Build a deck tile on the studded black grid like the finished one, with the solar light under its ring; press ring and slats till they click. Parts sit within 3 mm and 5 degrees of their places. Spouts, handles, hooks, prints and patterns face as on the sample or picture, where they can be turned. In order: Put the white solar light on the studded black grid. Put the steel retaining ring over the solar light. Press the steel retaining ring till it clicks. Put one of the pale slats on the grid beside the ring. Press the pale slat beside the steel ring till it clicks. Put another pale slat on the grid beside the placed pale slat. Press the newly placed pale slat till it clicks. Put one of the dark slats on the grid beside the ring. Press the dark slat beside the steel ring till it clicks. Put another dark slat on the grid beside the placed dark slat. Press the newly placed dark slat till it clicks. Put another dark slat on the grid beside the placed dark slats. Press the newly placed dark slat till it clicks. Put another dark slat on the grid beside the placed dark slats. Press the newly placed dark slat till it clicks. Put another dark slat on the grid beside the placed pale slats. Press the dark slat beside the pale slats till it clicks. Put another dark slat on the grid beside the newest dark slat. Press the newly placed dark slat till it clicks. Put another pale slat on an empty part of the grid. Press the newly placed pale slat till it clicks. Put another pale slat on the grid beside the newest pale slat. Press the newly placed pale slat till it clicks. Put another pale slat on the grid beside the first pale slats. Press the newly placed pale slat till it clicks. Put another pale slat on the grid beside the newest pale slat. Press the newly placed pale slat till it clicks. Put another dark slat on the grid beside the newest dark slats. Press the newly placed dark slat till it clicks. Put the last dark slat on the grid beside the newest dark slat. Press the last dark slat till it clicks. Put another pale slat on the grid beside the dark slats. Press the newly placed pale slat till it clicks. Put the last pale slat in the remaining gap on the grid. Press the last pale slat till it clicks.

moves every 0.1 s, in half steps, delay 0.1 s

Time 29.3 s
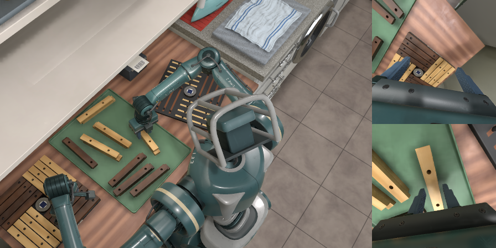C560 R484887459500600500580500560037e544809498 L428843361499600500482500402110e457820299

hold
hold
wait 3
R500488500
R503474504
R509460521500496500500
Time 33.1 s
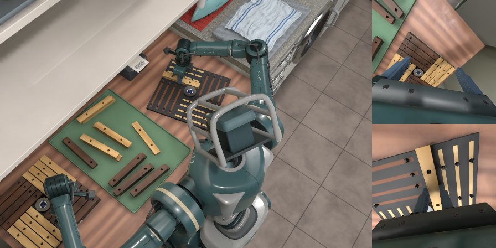C560 R522888533500600500535500594025e592813514 L428843361499600500482500402110e457820299

hold
R500500500500500500510
R500500500500500500508
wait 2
R500496500
R500490500
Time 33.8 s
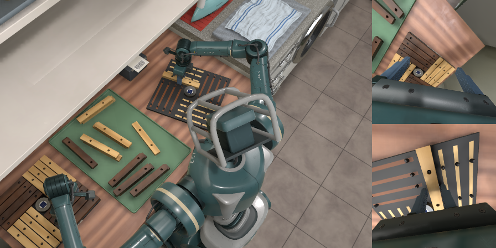C560 R522888533500600500535500594033e592813514 L428843361499600500482500402110e457820299

R500488500
R500492500
hold
hold
R500500500500500500480
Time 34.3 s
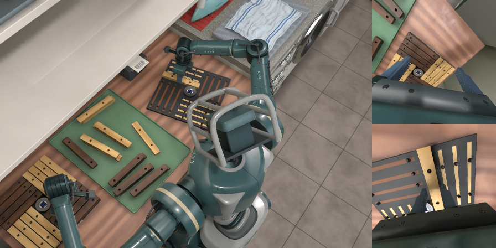C560 R522886533500600500535500594033e592813514 L428843361499600500482500402110e457820299

hold
hold
hold
hold
R500506500
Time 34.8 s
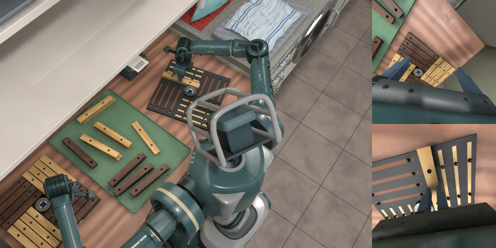C560 R522886533500600500535500594013e592813514 L428843361499600500482500402110e457820299

R500514500
R500520500
R500524500
R500530500
R500534500
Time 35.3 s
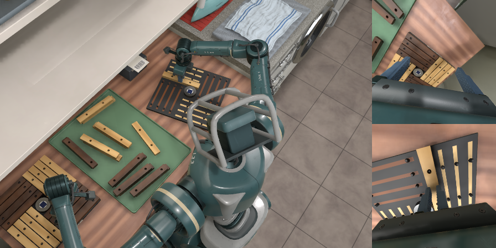C560 R522887533500600500535500594013e592813514 L429843360499600500482500402110e457820299

R500536500
hold
hold
R500520500
R499504497
R492478485499502502500
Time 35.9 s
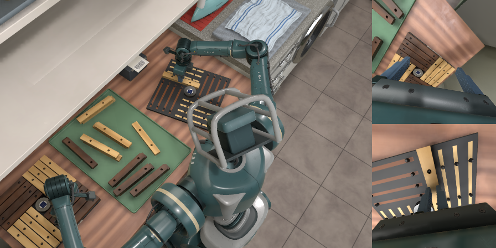C560 R522887533501600500535500594013e592814514 L429844361499600500482500402110e457820299

R481456463499506502529e499474497
R468458437502514501500
R460480415500518500500
R454496405500520500500
R454500405500522500500
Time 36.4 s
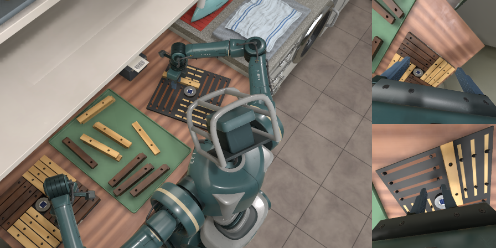C560 R515880518500600500544500590039e589809514 L428843361499600500482500402110e457820299

R453500402500522500500
R452500404500522500500e439486490
R452502404498522499500e432488486
R452500404497522501500e430492483
R454500403499520502500e433492480
